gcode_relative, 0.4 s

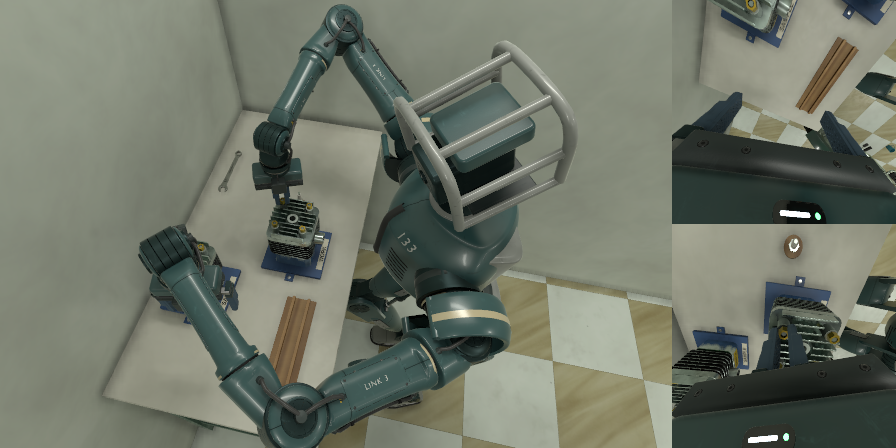R 379 -176 197, 0 0 -100, -99 -13 0, 12. L 510 132 277, 1 0 -100, -100 1 -1, 110. Base. Camera 271 432 1016, -3 -54 -84, -100 3 1

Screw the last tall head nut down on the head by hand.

T1 G91 G1 X0.0 Y0.0 Z0.0 A0.0 B0.0 C0.9 S27.3
